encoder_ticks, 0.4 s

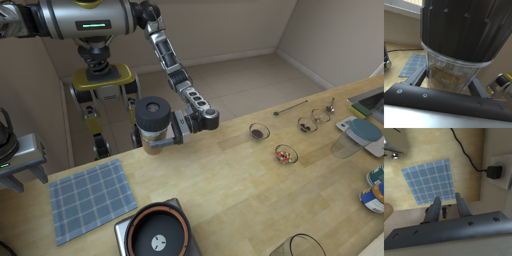R joints 112 15 -138 40 -44 83 7, 608 -239 188, -1 0 -100, 9 -100 0, 36. L joints 45 12 -12 57 101 -97 100, 524 67 134, -16 -98 -14, -99 16 0, 86. Torso joints 476. Camera 929 -55 633, -56 38 -74, 45 89 12
3328,2219,472,2505,1550,2997,2129,36,2562,2189,1909,2701,3196,943,3184,86,476

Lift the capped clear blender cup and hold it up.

3221,2301,621,2607,1360,2913,2218,36,2546,2222,1927,2667,3204,925,3136,76,476
